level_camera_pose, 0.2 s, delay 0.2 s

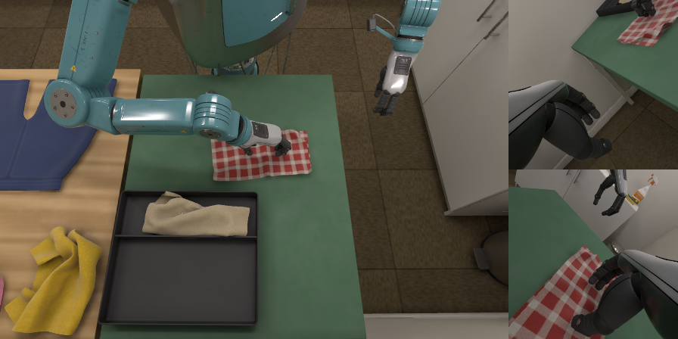R 30 672 328, 1 100 0, 99 -1 11, 55, tips 15 12 124, 21 81 125, 4 82 125. L 335 660 468, 0 100 0, 12 0 99, 36, tips 15 -22 125, 21 -72 125, 4 -72 125. Base. Camera 699, 1 93 38, 100 -1 0
R507668332501600500599499511055t500500500i500500500m500500500 L584665367500600500512500599036t500500500i500500500m500500500 B500500500

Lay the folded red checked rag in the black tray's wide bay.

R507671330501600500599499511058t500498500i500502500m500502500
